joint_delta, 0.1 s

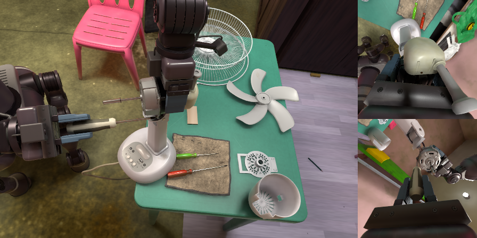R joints 90 8 -95 79 -62 -24 -1, 529 333 1033, 21 98 -4, -84 20 50, 25. L joints 65 102 -73 104 104 -59 93, 531 515 1054, 19 -11 -97, 96 -20 21, 74. Torso joints 247. Camera 788 368 1447, -42 30 -86, 43 90 10

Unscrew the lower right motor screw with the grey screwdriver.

R574483416500520422301475 L501498503498522497488491
